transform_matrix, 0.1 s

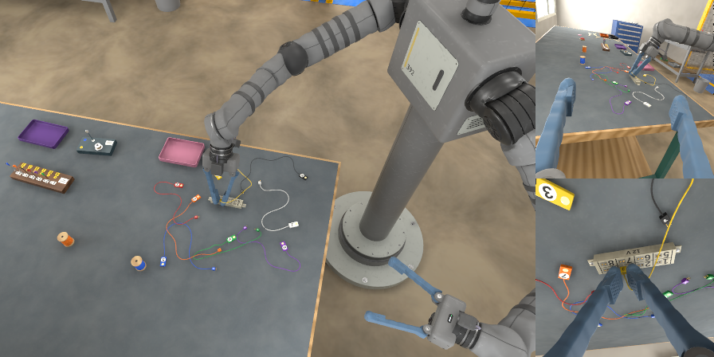R 709 20 30, 22 35 -91, -85 52 -1, 6. L 425 453 187, 65 -76 -7, -76 -65 2, 124. Camera 730 610 1016, -16 -52 -84, -95 31 -2
right matrix: -0.475 -0.851 0.223 0.709 -0.776 0.525 0.351 0.020 -0.415 -0.006 -0.910 0.030; gripper: 0.006
left matrix: 0.061 -0.758 0.649 0.425 -0.040 -0.652 -0.757 0.453 0.997 0.020 -0.070 0.187; gripper: 0.124

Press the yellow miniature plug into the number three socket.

right matrix: -0.475 -0.851 0.223 0.709 -0.775 0.525 0.352 0.020 -0.417 -0.006 -0.909 0.030; gripper: 0.013
left matrix: 0.060 -0.758 0.649 0.425 -0.040 -0.651 -0.758 0.452 0.997 0.020 -0.069 0.187
